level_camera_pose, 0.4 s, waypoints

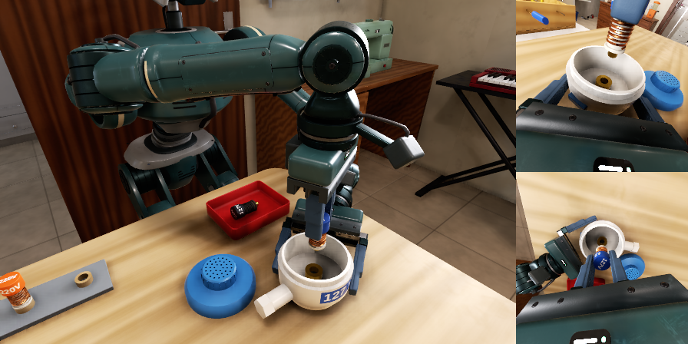R 74 269 320, 0 100 1, -50 1 -87, 26. L 76 376 325, -34 31 -89, -93 0 36, 106. Base. Camera 401, -1 51 86, 100 3 0
R519567330500600501450501413026 L519594331466531411407500536106 B500500500

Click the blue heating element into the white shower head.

R518576330500600501450501414000 L519594331466531411407500536096
